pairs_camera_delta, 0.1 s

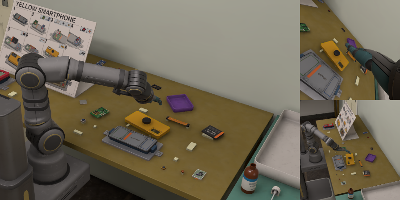R -11 53 1544, -5 84 53, 50 -44 75, 34, tips 61 74 70, 22 119 84, 3 122 92. Base. Camera 991, 6 -85 -53

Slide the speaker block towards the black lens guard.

position x=+0 y=+0 z=+0 grip=-7 thumb thumb_x=-10 thumb_y=+9 thumb_z=-4 index index_x=+0 index_y=-1 index_z=+1 middle middle_x=+0 middle_y=+3 middle_z=-3
